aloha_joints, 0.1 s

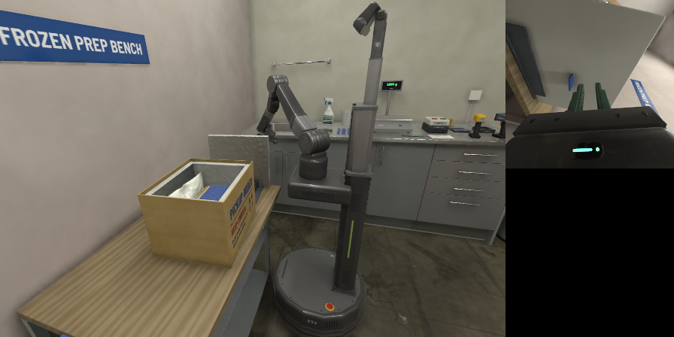R joints 45 58 78 61 107 -70, 446 -164 225, 21 97 -11, -26 16 95, 21. Torso joints 539. Base. Camera -40 1161 650, 32 -87 -38, -94 -33 -5
[0.778, 1.020, 1.369, 1.061, 1.860, -1.219, 0.19, 0.539, 0.000, 0.000, 0.000]

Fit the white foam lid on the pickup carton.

[0.787, 1.099, 1.350, 1.123, 1.844, -1.119, 0.19, 0.539, 0.000, 0.000, 0.000]
